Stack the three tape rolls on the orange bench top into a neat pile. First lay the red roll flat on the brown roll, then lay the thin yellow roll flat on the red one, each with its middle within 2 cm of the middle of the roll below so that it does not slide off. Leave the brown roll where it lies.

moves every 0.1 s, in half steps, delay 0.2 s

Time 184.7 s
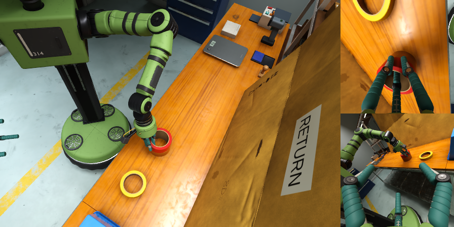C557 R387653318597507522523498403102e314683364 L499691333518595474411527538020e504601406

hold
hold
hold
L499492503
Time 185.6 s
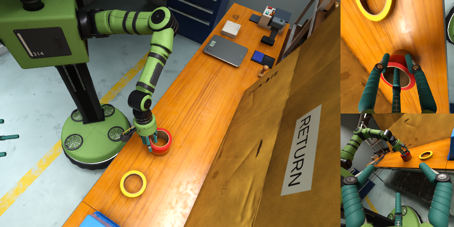C557 R387653318597507523523498403102e314683364 L499687334518595474411527537042e504600408

L489402582500500500503
L491418606
L494434625502500499505
L495446634e532564638
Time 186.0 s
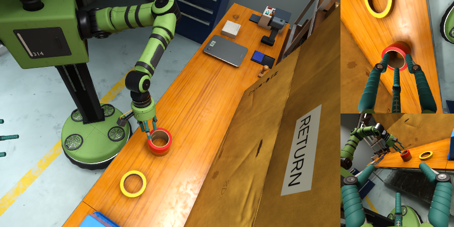C557 R387653318597507523523498403102e314683364 L497671343518595473411528537044e507596419

L493452635e530600630
L492456628
L492462617
L493468598
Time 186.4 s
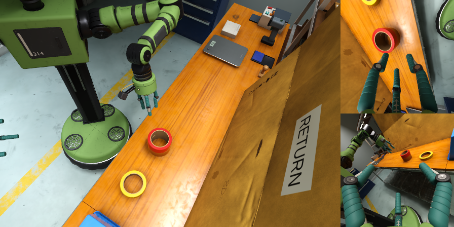C557 R387653318597507523523498403102e314683364 L496661366519594473412528537047e513609446

L496478574
hold
L500496521503498501500
hold
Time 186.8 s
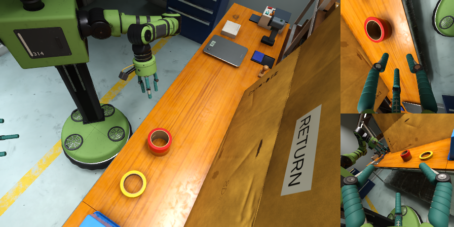C557 R387653318597507523523498403102e314683364 L495656379519594473412528537047e514630452

hold
hold
hold
hold
L501504497501500502500
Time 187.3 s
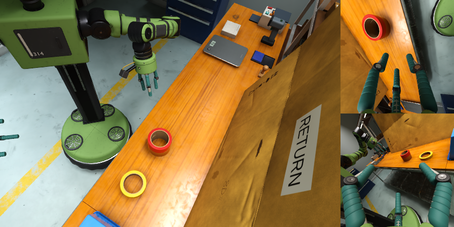C557 R387653318597507523523498403102e314683364 L495656380518595474411527537047e514631452

L501506493500498504500
L501510490498498508500
L501514486498498513500e499520494
L501520481495496516500e498530497
L499524473496496518500e500530491
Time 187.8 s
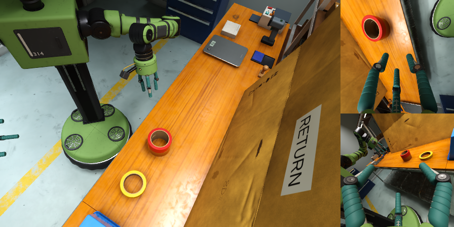C557 R387653318597507522523498403102e314683364 L496657379515595474410524536047e514632452

L497528467496496521500e498536485
L495530462495498524500e497542479
L491534455494498526500e497546474
L486540446494500526500e496548468
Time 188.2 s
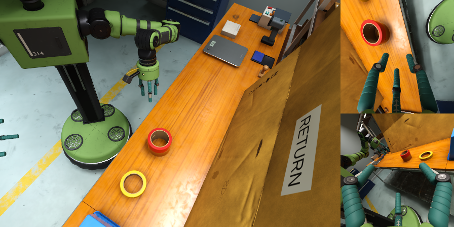C557 R387653318597507522523498403102e314683364 L495661375507596472407516534047e513635451

L482542439495500528500e495548459
L475544431495502528500e493548451
L468546424495504528500e492546445
L460546417494506526500e490540434
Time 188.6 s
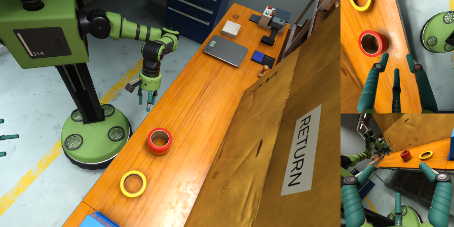C557 R387653318597507522523498403102e314683364 L493668366490595470406501533047e513645444

L453546412495508524500e489534428
L445544407497512520500e488528422
L439542404498514517500e486518414
L434538404498516513500e484510410
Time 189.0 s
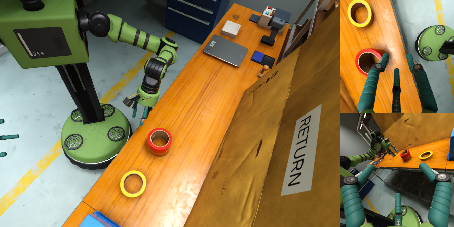C557 R387653318597507522523498403102e314683364 L487675354477592469407490537047e511650436

L430536404499516507500e482500407
L431532406498516501500e481488405
L433530409500516496500e478480404
L439526413499518489500e476472408
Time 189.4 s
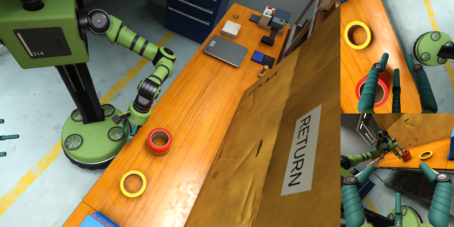C557 R387653318597507522523498403102e314683364 L475682336468590472413483545047e508652417

L447522418498518485500e473466412
L458518421496516481500e473454414
L468514426496514477500e472448422
L480508428497514474500e470442427
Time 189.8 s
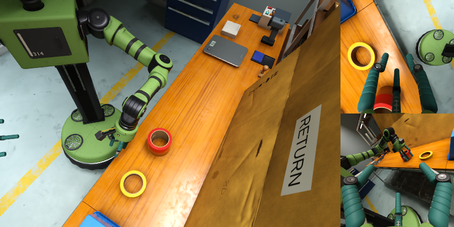C557 R387653318597507522523498403102e314683364 L467685324470592474416488553047e505648406

L492502433495512471500e470440434
L503496436494510469500e470440443
L512490443494508469500e470442450
L519486448492506470500e474438457
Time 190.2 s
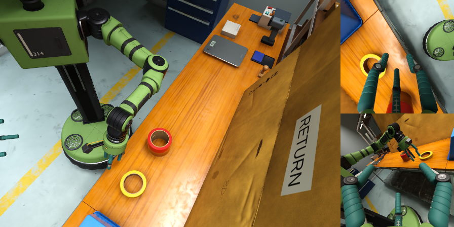C557 R387653318597507522523498403102e314683364 L463687312484595474420502560047e499637391

L524482452492504470500e474440462
L528478457493504472500e477446472
L529476461492502474500e478454478
L528476468494502478500e481460483
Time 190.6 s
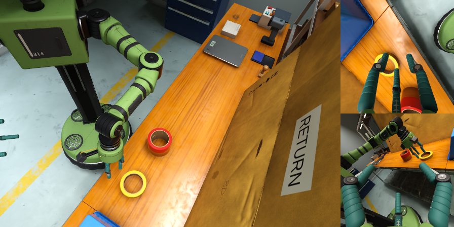C557 R387653318597507523523498403102e314684364 L466685304499596471424518562047e494628385

L523480476495502482500e486472487
L519484480495502487500e489480488
L514490488497500490500e493482495
L508494493e496490497
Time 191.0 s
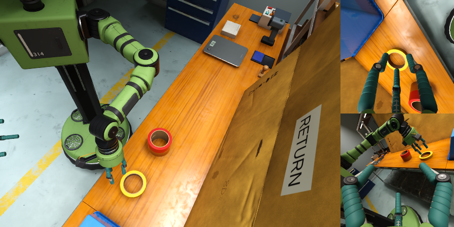C557 R387653318597507522523498403102e314683364 L470681299508594468427528562047e492623382

hold
hold
hold
hold
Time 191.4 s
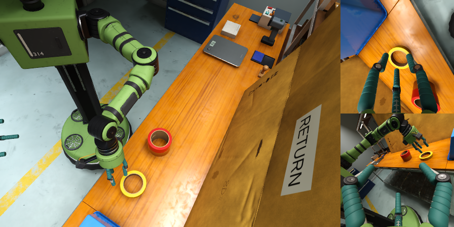C557 R387653318597507523523498403102e314683364 L471680298511594467427530562047e491622382

L501518497
L502536492
L505556488
L507566484
L508570482
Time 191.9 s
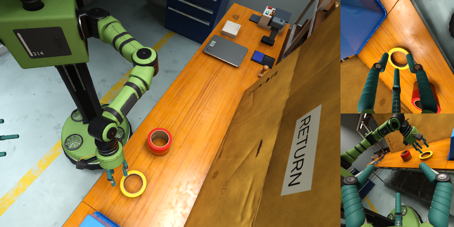C557 R387653318597507522523498403102e314683364 L471683298511594467427530562047e490624381

L506570483
L505564484
L504556486
L503546489
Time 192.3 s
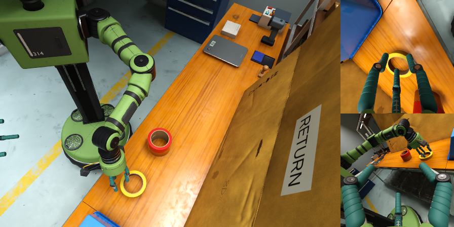C557 R387653318597507522523498403102e314683364 L473694295511594468427530562047e488630379

L502536492500500500481
L503526494
L501516497
L502510499
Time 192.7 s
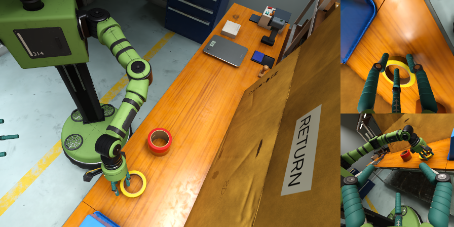C557 R387653318597507522523498403102e314683364 L473701293511594468427530562043e486633378

hold
L500502500
L500500500500500500472
hold
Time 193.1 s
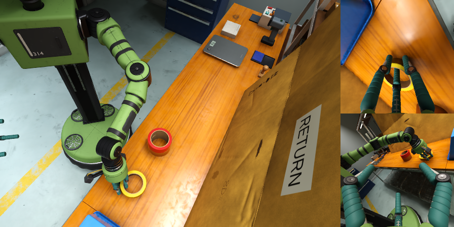C557 R387653318597507522523498403102e314683364 L473704293511594468427530562028e485634377

hold
hold
L500498500
L500488500
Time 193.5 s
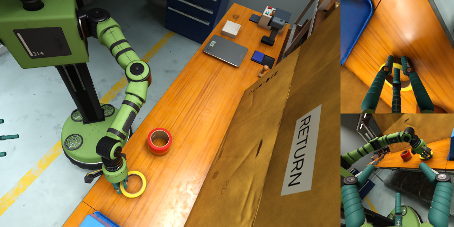C557 R387653318597507522523498403102e314683364 L473704293511594468427530562021e485634377

L501474502
L503456505
L505446509
L508444514
L509450516
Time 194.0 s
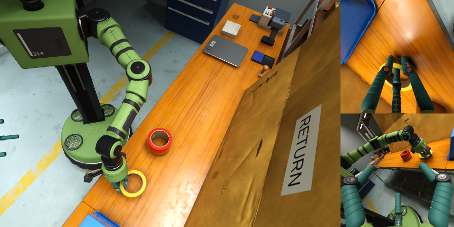C557 R387653318597507523523498403102e314683364 L474699293511594468427530562021e487631378

L507466512
hold
hold
hold
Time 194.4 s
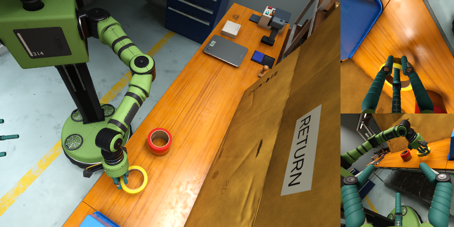C557 R387653318597507523523498403102e314683364 L475692295511594467427530562021e489628380

hold
L504478507
L509454516500496500500
L518424531500494500500
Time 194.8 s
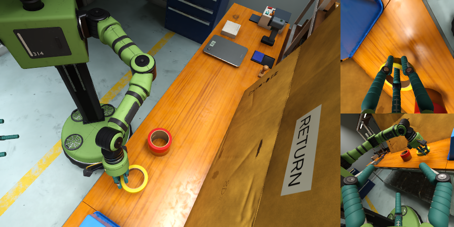C557 R387653318597507523523498403102e314683364 L475691296511594468427529562021e489628380

L526408547500492500500
L542414570500490500500
L555432593500490500500
L565458611500488500500
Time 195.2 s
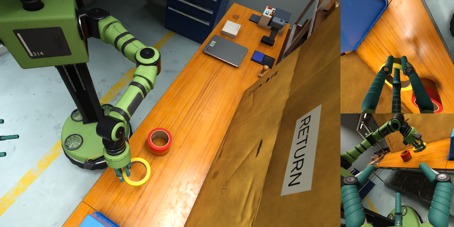C557 R387653318597507523523498403102e314683364 L478680300512594467425530559021e493623384

L569480619502490499500e568488609
L567494616502490499500e559494609
L563504607503490501500
L554516591
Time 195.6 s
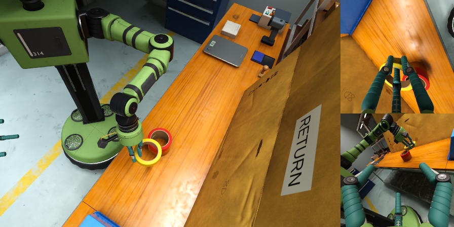C557 R387653318597507523523498403102e314683364 L488673317514594468422530555021e504619398

L545528576503494501500
L533540555
L520546535
L510542517
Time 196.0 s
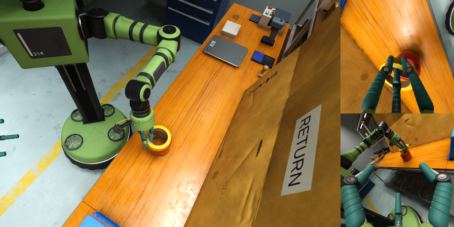C557 R387653318597507523523498403102e314683364 L497676333515594469420530552021e512621416

L504532507
L501520502
hold
hold
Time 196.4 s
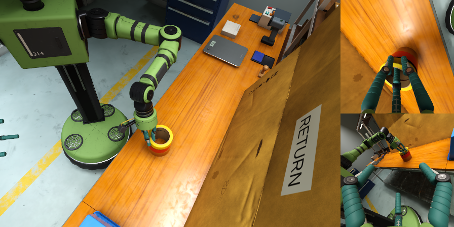C557 R387653318597507523523498403102e314683364 L498682335515594470420529551021e513623418

hold
L500500500500500500521
hold
hold
hold
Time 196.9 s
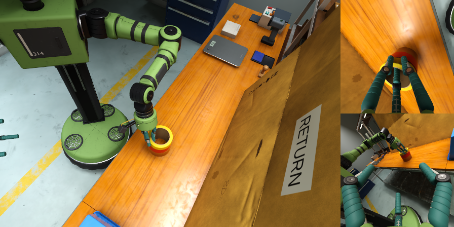C557 R387653318597507522523498403102e314683364 L498682335515594469420530551030e513623418

L500498500
L497484504
L496464509500500500507
L492436518
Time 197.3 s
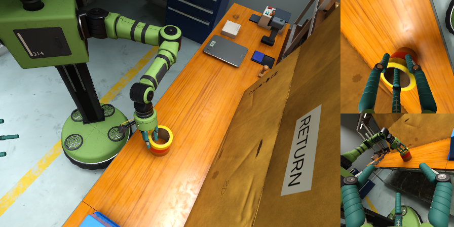C557 R387653318597507522523498403102e314683364 L498682335515594469420530551042e513623418

L484414529500500500518
L476404548
L467406564500500500510
L465420572
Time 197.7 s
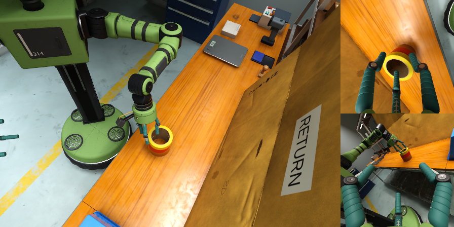C557 R387653318597507523523498403102e314683364 L497672338515594469420530551064e513621420

L465436572
L471456562
L476468548
L485482531
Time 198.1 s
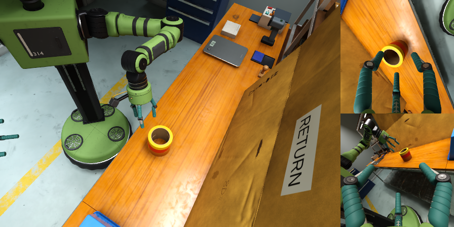C557 R387653318597507523523498403102e314683364 L491659349515594469420530551070e514618427

hold
hold
hold
hold
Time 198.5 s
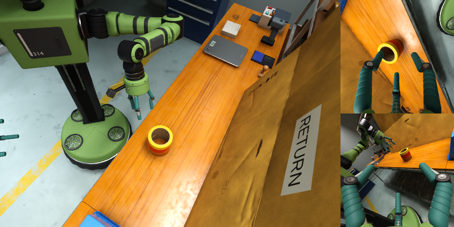C557 R387653318597507523523498403102e314683364 L489656354515594469420530551070e515617431

hold
hold
hold
hold
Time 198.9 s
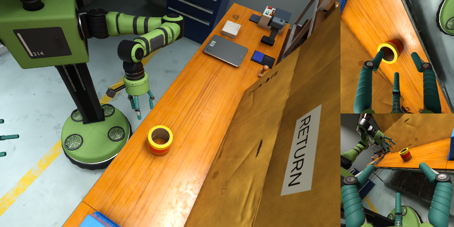C557 R387653318597507523523498403102e314683364 L489656354515594469420530551070e515617431

hold
hold
hold
hold
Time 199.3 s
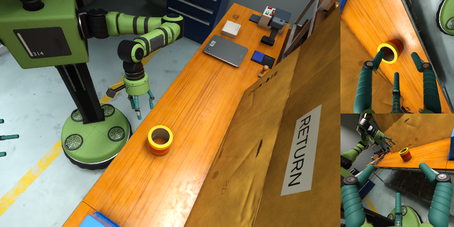C557 R387653318597507523523498403102e314683364 L489656354515594469420530551070e515617431

done
